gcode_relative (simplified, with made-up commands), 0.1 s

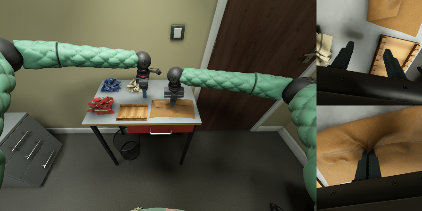R 718 -90 832, 0 0 -100, 0 -100 0, 2. L 759 80 891, 0 0 -100, -100 0 0, 60. Base. Head 0 46. Camera 146 0 1417, 69 0 -72, 0 -100 0

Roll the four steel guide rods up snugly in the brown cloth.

T1 G91 G1 X-2.1 Y-0.1 Z-4.3 A0.0 B0.0 C0.0 S0.7
